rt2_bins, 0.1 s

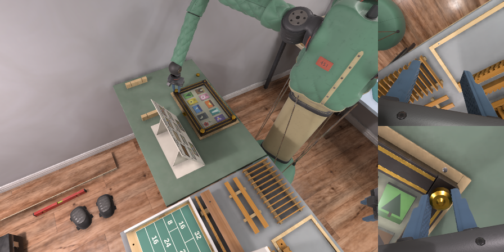R 331 -801 57, 0 1 -100, 39 -92 -1, 29. L 503 408 334, 0 0 -100, 92 39 0, 58. Base. Camera 1136 1 1267, -43 -36 -83, -65 76 1

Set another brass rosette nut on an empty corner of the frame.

0 128 128 127 128 128 128 200 128 128 128 128 128 128 122 128 128 128
